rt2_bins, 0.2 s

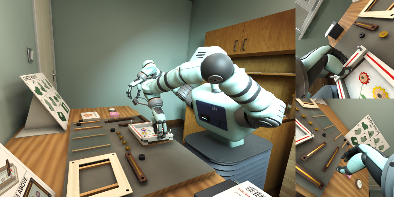R 487 -281 974, 0 0 -100, 100 0 0, 26, tips 13 20 104, 18 59 106, 3 59 105. L 496 40 876, -4 1 -100, 0 -100 -1, 15, tips 13 -24 104, 18 -51 105, 3 -52 105. Base. Camera 783 514 1131, -43 -88 -19, -90 43 5

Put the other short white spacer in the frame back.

0 128 128 128 128 128 128 172 128 128 128 128 128 128 128 128 128 128 128 127 128 128 128 253 128 128 128 128 128 128 128 128 128 128 128 128
